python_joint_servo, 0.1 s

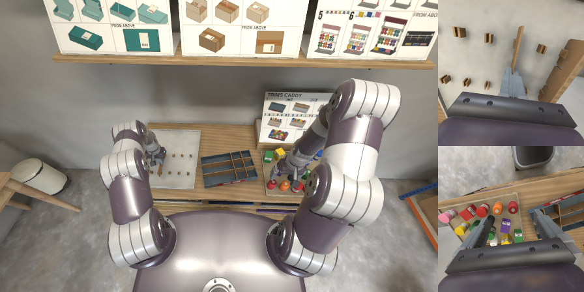R joints 16 26 24 120 0 10 -16, 345 -272 1048, 0 0 -100, 0 100 0, 94. L joints 22 71 24 56 0 29 -22, 497 364 872, 1 0 -100, -1 100 0, 2. Torso joints 889. Base. Camera 15 4 1754, 57 2 -82, 4 -100 0
right.servo_j([0.288, 0.449, 0.419, 2.095, -0.003, 0.179, -0.284])
right.gripper.move(0.094)
left.servo_j([0.384, 1.234, 0.425, 0.976, 0.007, 0.498, -0.379])
left.gripper.move(0.002)
torso.move(0.889)
base.move(0.000, 0.000, 0.000)

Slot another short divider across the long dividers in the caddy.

right.servo_j([0.289, 0.448, 0.419, 2.097, -0.003, 0.177, -0.286])
left.servo_j([0.384, 1.133, 0.444, 1.048, 0.007, 0.510, -0.379])
left.gripper.move(0.000)
